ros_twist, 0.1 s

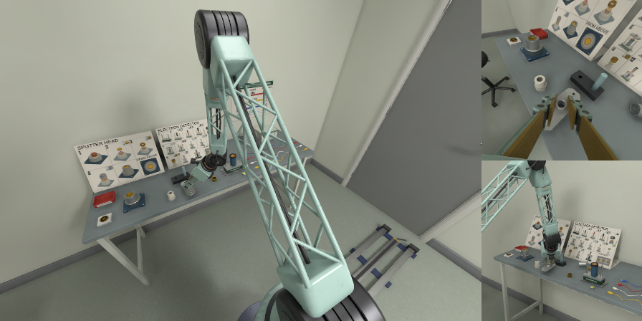R 826 111 64, 45 49 -75, 74 -68 0, 29. Base. Camera 56 168 776, 69 -39 -61, -49 -87 0

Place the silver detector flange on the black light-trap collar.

twist: {linear: {x: -0.035, y: -0.182, z: 0.151}, angular: {x: -0.17, y: 0.44, z: -0.87}}
gripper: {position: 0.000}
cmd_vel: {linear: {x: 0.000, y: 0.000}, angular: {z: 0.00}}
